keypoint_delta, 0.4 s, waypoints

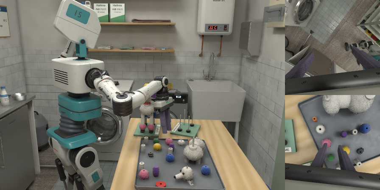R 133 519 1246, 14 99 -9, -55 0 -83, 37. L -484 184 2041, 0 100 0, 68 0 -73, 128. Base. Camera 621, 0 25 97, 100 -1 0

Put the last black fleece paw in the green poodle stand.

R450490438503501468466500508 L500500500 B500500500
